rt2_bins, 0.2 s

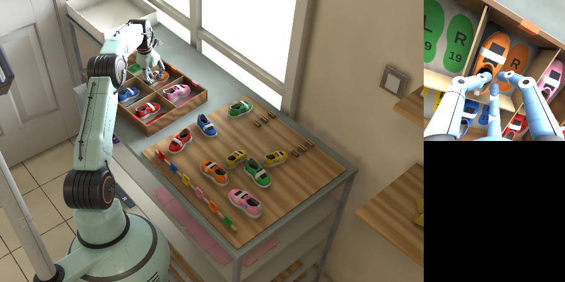R 422 -538 876, 0 -17 -99, -100 2 -1, 13, tips 0 -14 147, 13 7 147, -13 7 146. Base. Camera -960 319 2144, 53 -45 -71, -64 -77 1

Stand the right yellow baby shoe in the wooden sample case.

0 128 128 143 128 128 128 232 128 128 128 128 128 128 129 127 128 128 128 128
